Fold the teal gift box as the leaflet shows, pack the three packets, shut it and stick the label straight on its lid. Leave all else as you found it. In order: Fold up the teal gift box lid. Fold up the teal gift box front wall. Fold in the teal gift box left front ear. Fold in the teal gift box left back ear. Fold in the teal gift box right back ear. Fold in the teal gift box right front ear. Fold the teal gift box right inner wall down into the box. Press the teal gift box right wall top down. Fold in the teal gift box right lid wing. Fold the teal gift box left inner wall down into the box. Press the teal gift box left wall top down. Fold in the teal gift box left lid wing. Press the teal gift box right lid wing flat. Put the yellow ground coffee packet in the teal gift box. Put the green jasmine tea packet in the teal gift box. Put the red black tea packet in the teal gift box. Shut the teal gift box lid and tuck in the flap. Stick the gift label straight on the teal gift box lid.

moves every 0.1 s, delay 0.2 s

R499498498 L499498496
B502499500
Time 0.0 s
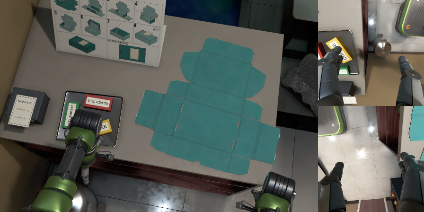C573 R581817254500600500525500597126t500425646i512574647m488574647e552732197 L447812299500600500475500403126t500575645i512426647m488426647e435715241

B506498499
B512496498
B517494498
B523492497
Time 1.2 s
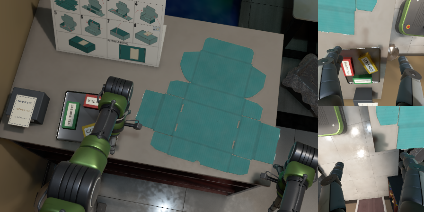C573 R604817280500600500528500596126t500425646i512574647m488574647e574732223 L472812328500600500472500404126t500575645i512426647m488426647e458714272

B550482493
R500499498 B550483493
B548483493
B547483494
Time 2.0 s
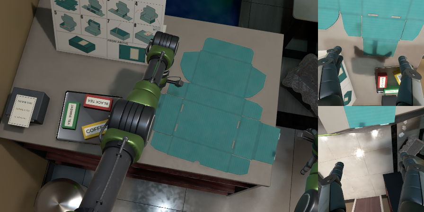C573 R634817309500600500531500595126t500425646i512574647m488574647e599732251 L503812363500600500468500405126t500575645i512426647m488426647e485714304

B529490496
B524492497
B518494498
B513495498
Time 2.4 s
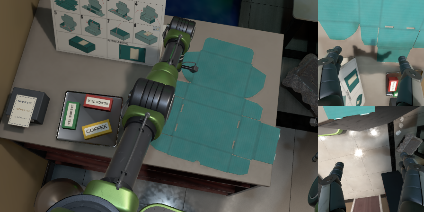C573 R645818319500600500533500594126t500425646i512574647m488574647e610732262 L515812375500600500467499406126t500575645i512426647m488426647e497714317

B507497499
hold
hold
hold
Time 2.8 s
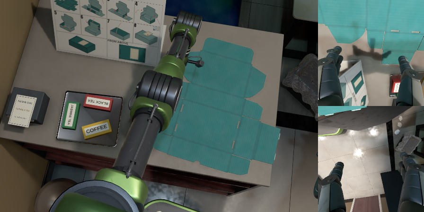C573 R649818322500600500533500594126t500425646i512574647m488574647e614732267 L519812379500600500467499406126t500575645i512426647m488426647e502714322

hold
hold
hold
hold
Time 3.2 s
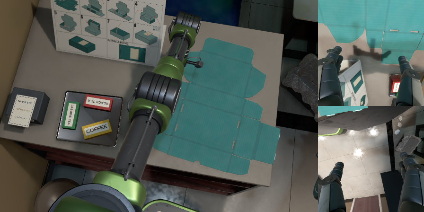C573 R648817322500600500533500594126t500425646i512574647m488574647e614732267 L518812378500600500467500406126t500575645i512426647m488426647e501714322

hold
hold
hold
R493503506504504497500 L499505495503505499500e497523485
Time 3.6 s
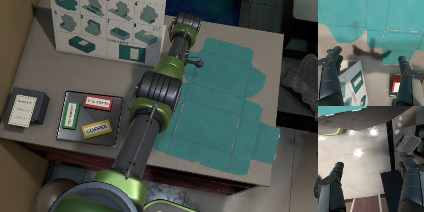C573 R648817322500600500533500594126t500425646i512574647m488574647e614732267 L519812379500600500467500406126t500575645i512426647m488426647e502714322

R487509515508508493500 L500512494506510497500e495542473
R477513524514514489500 L501520491510516496500e492558457
R469512527519518487500 L500521488513520495500
R463508525524522488500 L499518482516521496500
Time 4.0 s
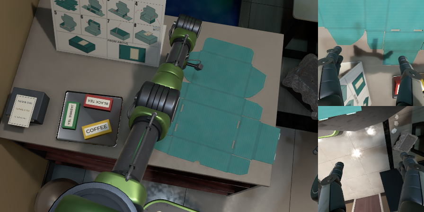C573 R645820327507600507540491591126t500425646i512574647m488574647e611735265 L519816378502600505458505409126t500575645i512426647m488426647e500726314

R460502521528523490500 L497511476519521496500
R459497516530524493500 L496504469522521497500
R459492512531524497500 L494499463524522497500
R458489510531525501500 L493494458525523498500
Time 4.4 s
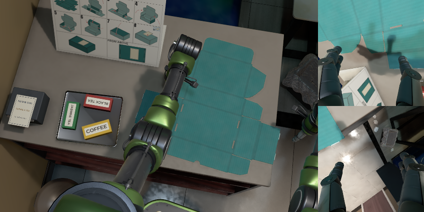C573 R633822336524592532559460571126t500425646i512574647m488574647e598749251 L519821371511597523438525426126t500575645i512426647m488426647e494747291

R458488509530526505500 L492490455525525500500
R457487509528526509500 L491487452523526502500
R457487510526527513500 L490486450521527504500
R457487512523527517500 L490485449519528506500
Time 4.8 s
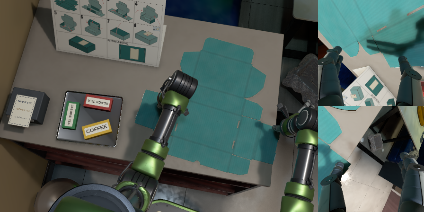C573 R621819339534580550574445538126t500425646i512574647m488574647e591756237 L517819359520588543423541451126t500575645i512426647m488426647e487757268

R457487513520527520500 L490485448517528508500
R458488515517526523500 L491484448515529511500
R458488516514526525500 L491485449512529512500
R459489516512525528500 L491486450510530514500
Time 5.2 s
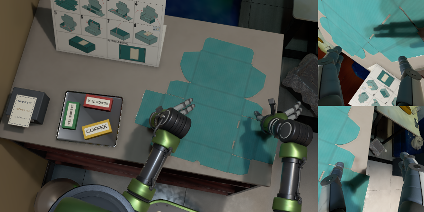C573 R606814344537572559590456498126t500425646i512574647m488574647e585759227 L514814342529580553410541488126t500575645i512426647m488426647e475761241

R461490516510523528500 L491487453509528514500
R468492514508519524500 L493489461507524512500
R477494510505514518500 L495492472505517509500
R487496506503508511500 L498496484503510505500
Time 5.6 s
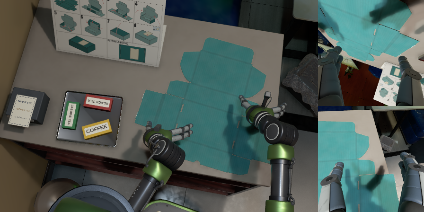C573 R592811349531575558593488466126t500425646i512574647m488574647e583759225 L511809325534579551406525524126t500575645i512426647m488426647e463757222

R494498502 L499498493
L500499497
hold
hold
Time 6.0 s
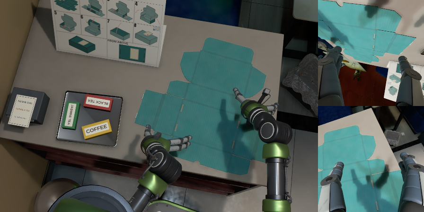C573 R588810352527577558590501457126t500425646i512574647m488574647e583759226 L510808320535579549409518536126t500575645i512426647m488426647e456754216

hold
hold
hold
R500499498 L500499498
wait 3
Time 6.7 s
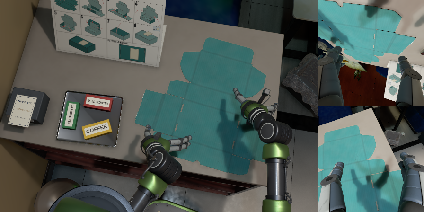C573 R587810351527577558590501457126t500425646i512574647m488574647e583759226 L510808320536579549409519536126t500575645i512426647m488426647e456754216

L500500499
R500503499e500504501 L500504499e501505500
R500511499e500512501 L500512499e501513500
R500521499e500520501 L500521499e501521500
R500529499e500525501 L500529499e501526501
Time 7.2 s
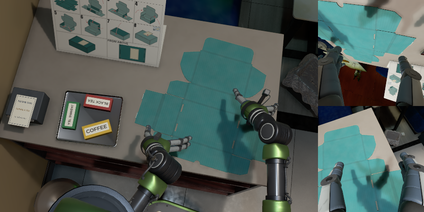C573 R587811351527577558590501457126t500425646i512574647m488574647e583760225 L510809319536579549409519536126t500575645i512426647m488426647e456755216

R500531499e500527501 L500531499e501527501
R500529499e500527501 L500530499e501527500
R500527499e500526501 L500527499e501527500
R500525499e500526501 L500525499e501527500
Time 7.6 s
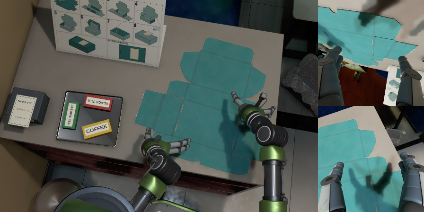C573 R588820351527577558590501457126t500425646i512574647m488574647e583767226 L510818319535579549409519536126t500575645i512426647m488426647e456761216

R500524499e500526500 L500523499e501527500
R500518499e500526500 L500518499e501526500
R500510499
hold
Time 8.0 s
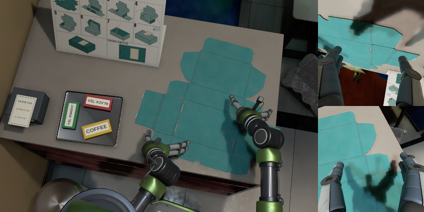C573 R588829351527577558590501457126t500425646i512574647m488574647e583776226 L510827319536579549409519536126t500575645i512426647m488426647e456770216

hold
hold
R501508500 L500510501
R501516502500499500500 L501518504
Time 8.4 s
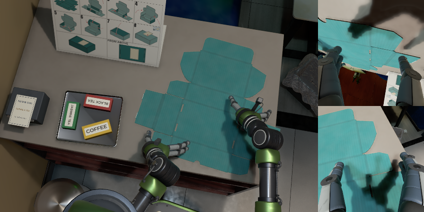C573 R588830351527577558590501457126t500425646i512574647m488574647e583780225 L510829319536579550408519536126t500575645i512426647m488426647e456775216

R501518501 L502520504
R499515500 L503516503
R497510497 L504510501
R494506496 L505506501
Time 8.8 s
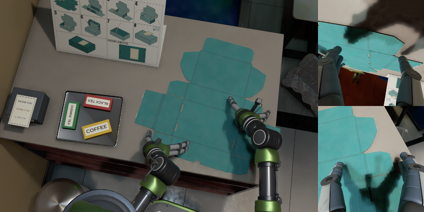C573 R588835352526577558591501458126t500425646i512574647m488574647e583780227 L511834321536579549409519536126t500575645i512426647m488426647e457775217

R492503494 L507504502
R491501494 L510503503499501500500
R496501491500501500500 L512502500t500497501
R504501487 L513502495499502499500t500495502
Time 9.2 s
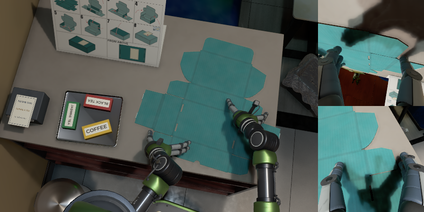C573 R586837351526577558591501458126t500425646i512574647m488574647e582780226 L512836321534579550408517535126t500578644i512426647m488426647e458776219

R514500479500503501500 L515502487499503498500
R520500471500504501500 L518501481499504498500t500493503
R524500467500505501500 L521501477499505498500t500492504
R525500465500505500500 L522501476499505498500
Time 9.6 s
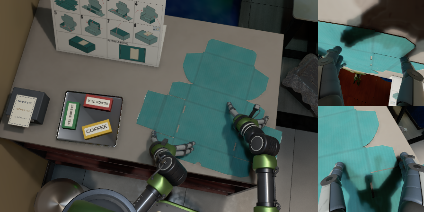C573 R588837346527577558590501456126t500425646i512574647m488574647e582781222 L517836320535580549409517537126t500579643i512426647m488426647e457777222

R525501466500504500500 L522502476499505498500t500492504
R525500466500504500500 L522502476499505498500t500491503
R525500466500505500500 L523502476499505498500t500491503
R524500467501505500500m500499501 L522502476498504498500t500491503
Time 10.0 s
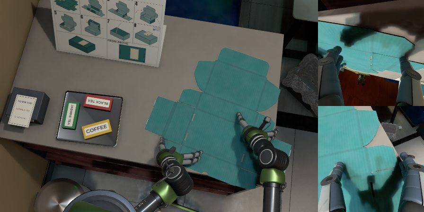C573 R597837333530577556587501452126t500425646i512574647m488575646e582782210 L524836312538580547411517543126t500577645i512426647m488426647e452776225

R519500473501504500500 L519502480498504498500
R514500480500503500500m500498501 L515502485t500492503
R508500488 L509502491
Rm500497501 Lt500492504
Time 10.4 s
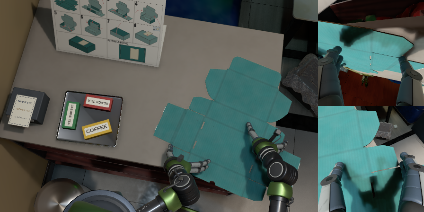C573 R604837325533577555585501448126t500425646i512574647m488576646e580781203 L530836306539580546413516546126t500576645i512426647m488426647e450776229

hold
hold
R502495500501500500500t500503500i500497500m500495500 L501500498t500491503
R505490501502498498500t500505502i500496501m500495501 L500499498t500491503
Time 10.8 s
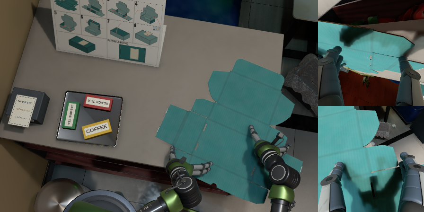C573 R605837323533577554585501447126t500425646i512574647m488575647e579781201 L532836304540580545413517547126t500576646i512426647m488426647e450776230

R511485504505490490500t500513504i500490503m500489503 L500496498499501498500
R517483507508482482500t500523505i500483504m500483504 L501494498501500499500
R521483509511477476500t500526504i500480504m500481504 L505492498505500500500t500498501
R523485509512475473500t500496496i500500497m500500497 L509492498509500500500t500505498
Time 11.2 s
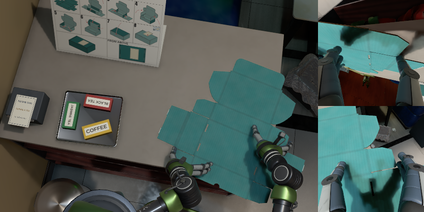C573 R608834324534573559588497453117t500433648i512568648m488567648e579781201 L532835304541580545414517547126t500569648i512426647m488426647e449776230

R523487509512475472500t500494495i500500496m500501496 L515494497513499500500t500507497
R523488509512474472500t500493498i500505498m500505498 L519495496516498499500
R523489509513474472500t500495498i500504498m500504498 L522496496518498498500
R524489509513474472500t500500499i500499500m500499500 L523498495519498496500
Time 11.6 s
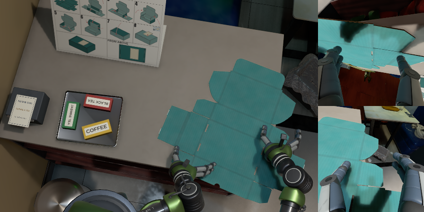C573 R616828328533550580593470480101t500441647i512558648m488559648e579781202 L536832303540573556413511548126t500573646i512426647m488426647e449777234

R524491509513474472500t500511500i500490500m500490500 L522500495520498494500t500501500
R524491509514474473500t500502499i500498499m500498499 L522501494519499492500
R523493509514473473500t500505500i500496500m500496500 L521501494519500491500
R523494509514473474500t500495499i500504499m500504499 L521502493518501490500
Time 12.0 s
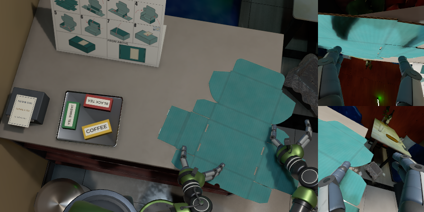C573 R623825331521531593584446499093t500445647i512555648m488555648e580782207 L543832303541559570412505548126t500575645i512426647m488426647e452778240

R522496509514473474500 L520502494517503489500
R521498509514473475500 L519503495515504488500
R520499508515472475500 L518503497513504489500
R518500509515472475500 L516504499511504490500
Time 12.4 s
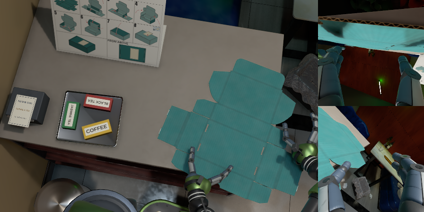C573 R630823335496511599562423511098t500442646i512557647m488557647e588781216 L550832301548538579413505550126t500575646i512426647m488426647e457780244

R516501509515473474500 L513504501508503493500
R513502510515474474500 L509505502506502495500
R509504511516475473500 L505508502
R504505512516477473500 L501511501
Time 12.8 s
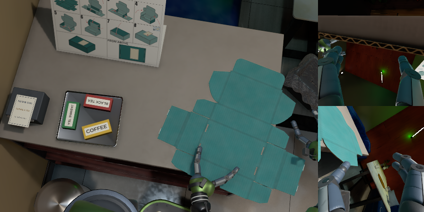C573 R636823338466499594533406511099t500441646i512558647m488558647e602777229 L556833301554522581416508554126t500575646i512426647m488426647e462781244

R499506510514482477500 L500511500
R496505508510487483500 L499509499
R496504504506492490500 L499509499
L499511499
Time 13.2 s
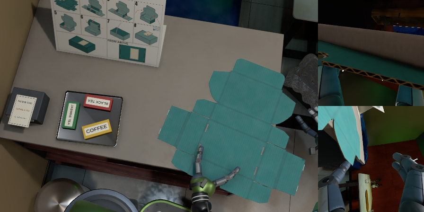C573 R637825342443496582504400498099t500441646i512558647m488558647e615769241 L557836302555519581417508555126t500575646i512426647m488426647e466781244

R498500500 L499511499
L499511499
hold
L498510500
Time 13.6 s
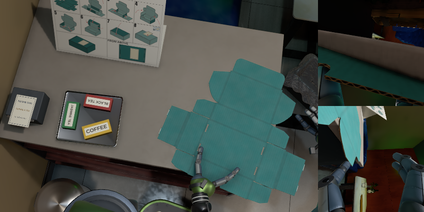C573 R636826342439496579498400494099t500441646i512558647m488558647e618766245 L557838302555518582417507555126t500576645i512426647m488426647e468781245

Lt500498501
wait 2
Lt500497501
Li500499500
R500500502
Lt500497501
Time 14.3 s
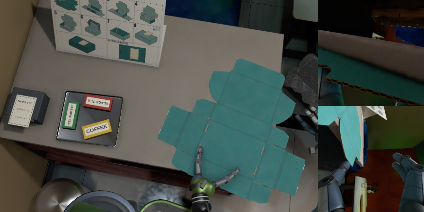C573 R636826342439497579498400494099t500441646i512558647m488558647e618766245 L557838302555518582417507555126t500576645i512426647m488426647e468781245

L498510500
Lt500497501
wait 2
R500508506500501500500
R498516510500502499500 Lt500497501
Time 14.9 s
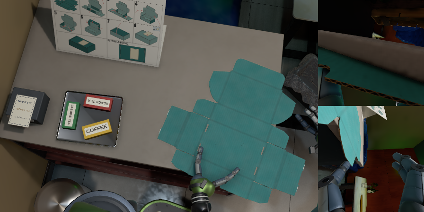C573 R636826343439497579498400494099t500441646i512558647m488558647e618766245 L557838302555518581417507555126t500576645i512426647m488426647e468781245

R492518513500503499500
R484515512499502499500
R475509513499499500500 Lt500496502
R470504514500497500500 Li500500499
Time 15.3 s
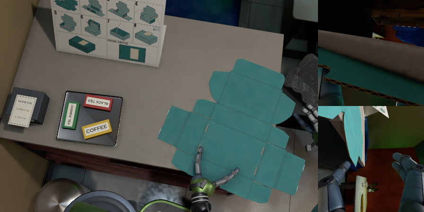C573 R635830346440497580497400494099t500441646i512558647m488558647e621762250 L557838302555518581417507555126t500576645i512426647m488426647e468781244

R471499513500497500500
R475495511500497500500
R483489506501498502500
R491483503503499503500 Lt500496502
